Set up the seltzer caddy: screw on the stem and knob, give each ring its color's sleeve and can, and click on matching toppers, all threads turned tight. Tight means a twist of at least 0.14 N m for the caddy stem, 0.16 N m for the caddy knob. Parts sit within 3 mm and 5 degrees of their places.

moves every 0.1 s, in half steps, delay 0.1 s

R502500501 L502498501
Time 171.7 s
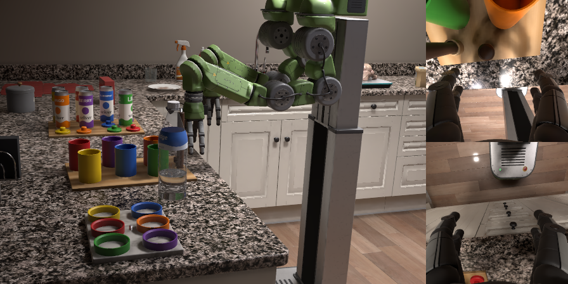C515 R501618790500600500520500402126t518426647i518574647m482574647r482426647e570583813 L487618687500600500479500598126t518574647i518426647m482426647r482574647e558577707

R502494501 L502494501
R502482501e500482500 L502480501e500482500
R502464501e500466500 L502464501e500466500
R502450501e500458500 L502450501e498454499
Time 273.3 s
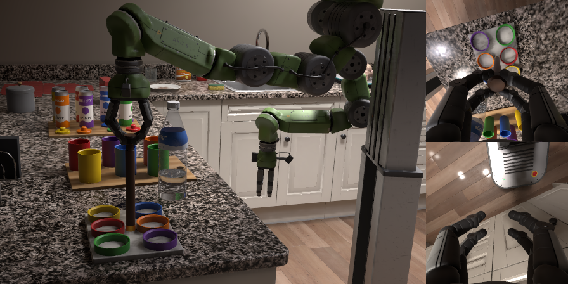C515 R552662703500600500484500401040t518472647i518528646m482528646r482472646e628588700 L455577550500600500400500500008t519512645i518487645m482489644r482511644e523536577

Lt498492496i503516493m503513494r503488495
Li503516493m503513494r503488495
L502498500500504500500i503515493m503512494r503489495
L502498500500530500500i503515493m503512494r503489495
L502498500500552500500i503515493m503513494r503488495
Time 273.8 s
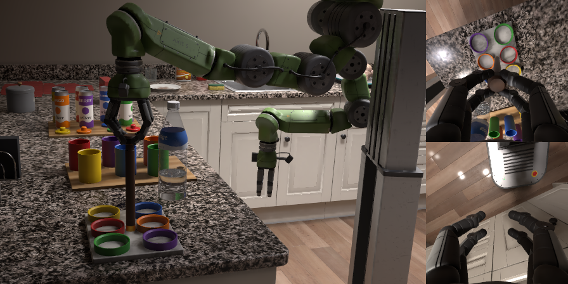C515 R552662703500600500484500401040t518472647i518528646m482528646r482472646e628588700 L455577550500600500400500507009t519512645i518487645m482489644r482511644e523537577

L502498500500542502500i503516493m503513494r503488495
Li503516493m503513494r503487495
Li503516492m503513493r503487494
Li503516492m503513493r503487494
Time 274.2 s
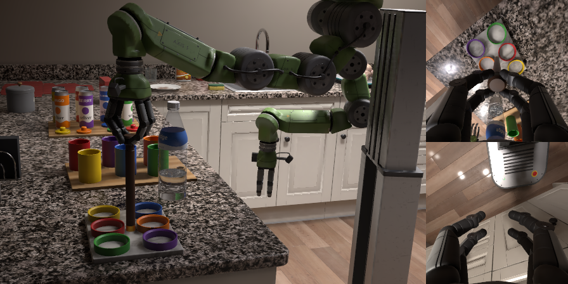C515 R552662703500600500484500401040t518472647i518528646m482528646r482472646e628588700 L455577550500600500405500530008t519512645i518488644m482489643r482511644e523538577

Lt499494497i502512495m502510495r502490496
L500496500t500498499i501504499m501504499r501497499
L500496500500498500500t500501500i500499500m500499500r500501500
L502496500500496500500i500499500m500499500r500501500
L502498500500492500500t499502500i500499500m500498500r500502500
L502498500500482500500t499502500i500498500m500498500r500502500
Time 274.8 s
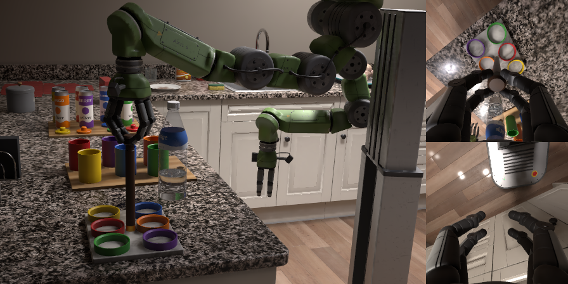C515 R551662703500600500484500401040t518472647i518528646m482528646r482472646e628588700 L455576550500600500404500528012t519513645i518485645m482487644r482513645e523538577

L502498500500468500500t500507500i500494500m500494500r500507500
L502498500500434500500t500511501i500490501m500489501r500511501
L502498502500398500500i500490501m500488502r500511502
L504498502500382500500t500505501i500495501m500492502r500506502
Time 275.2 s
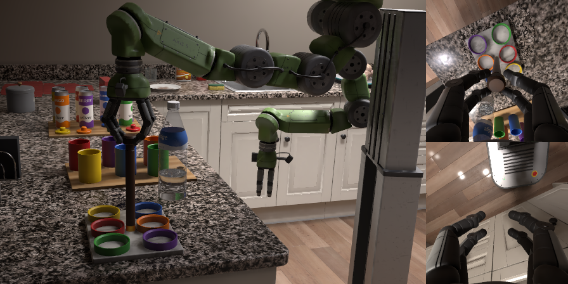C515 R551662703500600500484500401040t518472647i518528646m482528646r482472646e628588700 L454576549500600500400500503025t519520645i518480645m482481645r482519645e523536577

L504498502500380500500m500498501
L504498502500380500500
L502498502500380500500e500484502
L502498502500380500500e498496502
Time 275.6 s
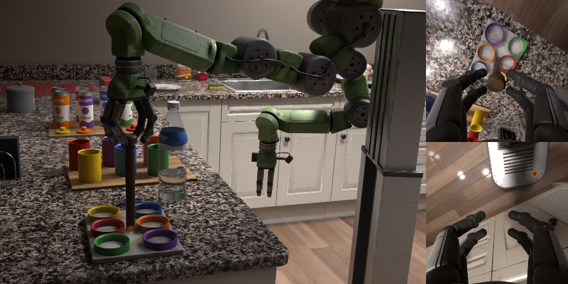C515 R551662703500600500484500401040t518472647i518528646m482528646r482472646e628588700 L455576549500600500433500425035t519525646i518475646m482474646r482525647e525531577

L502498502498380500500
L502498502498380500500e502496502
Re500500500 L504496502500382502500e498506500
L504498500500396500500
